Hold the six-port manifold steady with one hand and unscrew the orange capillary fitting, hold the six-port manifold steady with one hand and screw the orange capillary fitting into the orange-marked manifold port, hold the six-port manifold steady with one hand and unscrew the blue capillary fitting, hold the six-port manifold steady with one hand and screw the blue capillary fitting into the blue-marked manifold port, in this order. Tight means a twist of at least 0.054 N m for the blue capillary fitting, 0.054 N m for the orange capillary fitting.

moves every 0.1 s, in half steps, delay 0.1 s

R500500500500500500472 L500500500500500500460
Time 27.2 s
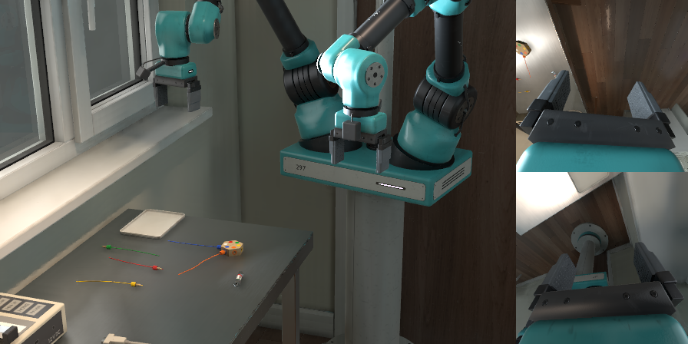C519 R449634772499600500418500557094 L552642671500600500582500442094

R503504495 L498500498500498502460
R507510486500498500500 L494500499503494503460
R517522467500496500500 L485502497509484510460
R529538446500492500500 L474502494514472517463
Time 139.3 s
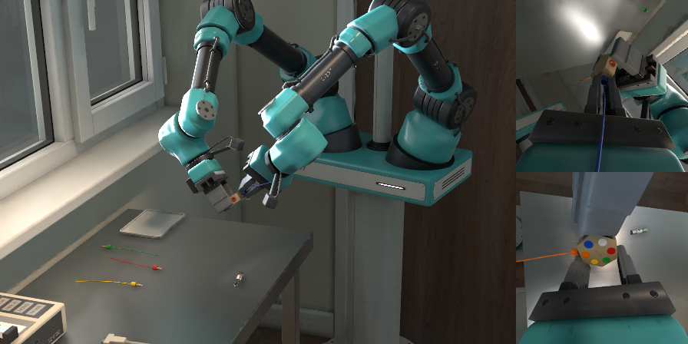C519 R483672696553577464483468407044 L492663698438565543425435491008

L491494496564434457500
L490496494564432457500
L492496492564434457500
L491498490566432454500
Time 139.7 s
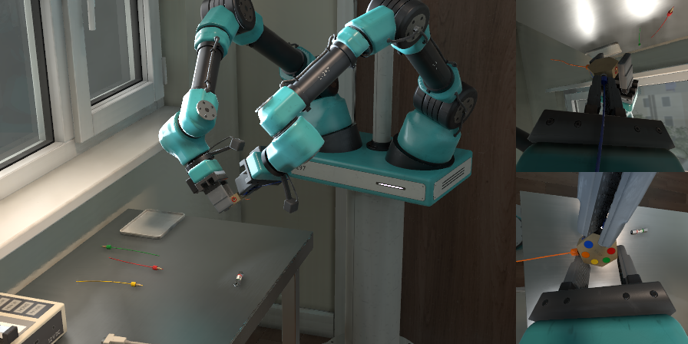C519 R483672696553577464483468407044 L490662697438565543430479432008

L493500489564432455500
L495502489564432457500
L497504488564432457500
L497506488564434455500
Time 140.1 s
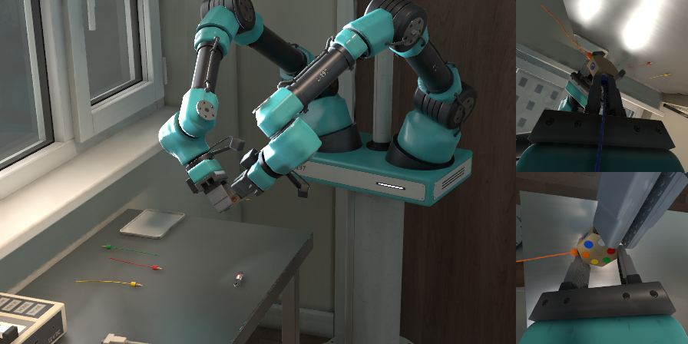C519 R483672696552577464483468407044 L489662694438565544475536410008

L500506490564434455500
L502508491564432455500
L505508493566430454500
L505510493567428452500
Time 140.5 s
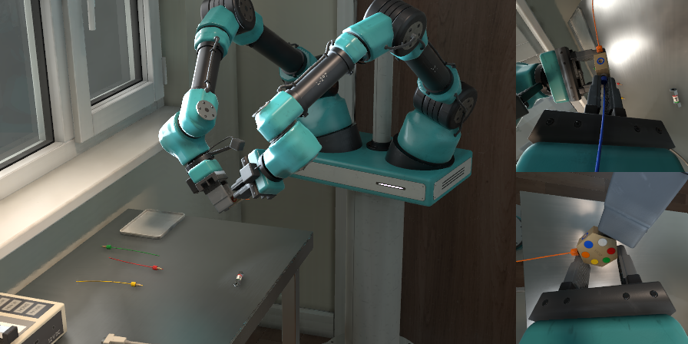C519 R483672696553577464483468407044 L489664692438565544534573440008

L507510496567428452500
L508510498566430454500
L510508500567430454500
L511508502567430452500
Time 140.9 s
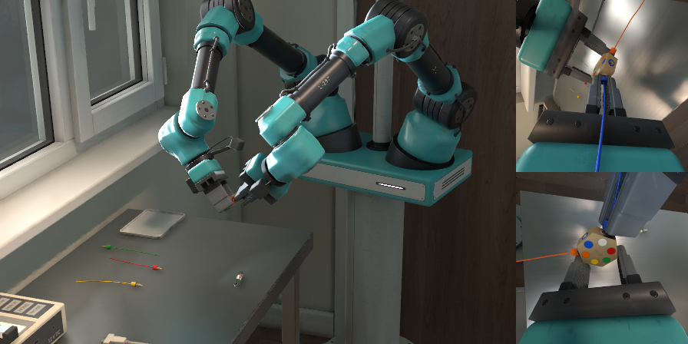C519 R483672696553577464483468407044 L490666691438565544575566508008

L511506504567430452500
L510504506565430452500
L508502508565430452500
L507500511567430454500
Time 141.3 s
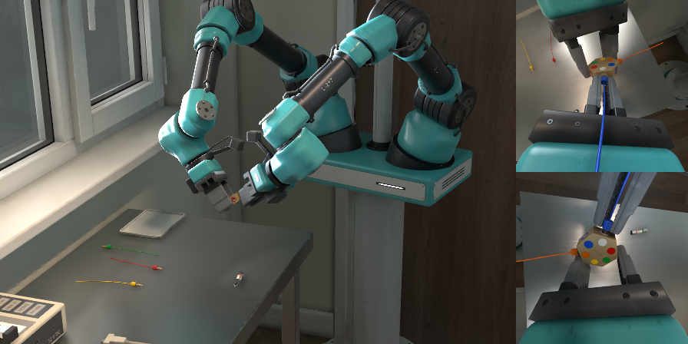C519 R483672696553577464483468407044 L493667692438566543568517571008

L507500511567430454500
L505498511567428452500
L503496512566430454500
L501492512566430454500
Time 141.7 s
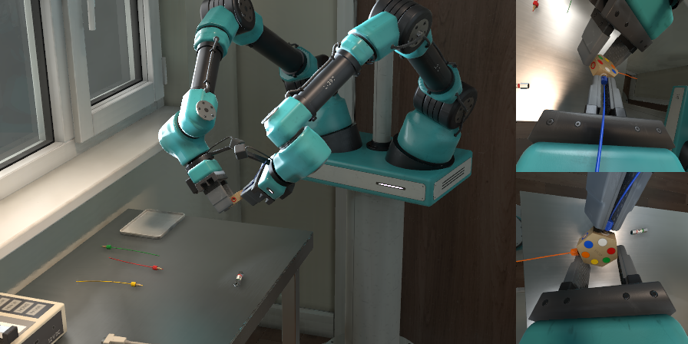C519 R483672696553577464483468407044 L494667695438565543519459589008

L500492510566432454500
L496492509566432454500
L495492505560436458500
L497494503542454470500
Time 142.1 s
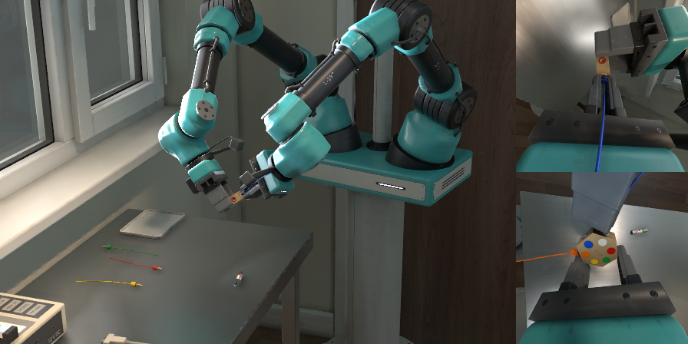C519 R483672696553577464483468407044 L494665697438565544460426554008

L497496503525474484510
L498498500511488493507
hold
L500500500500500500500
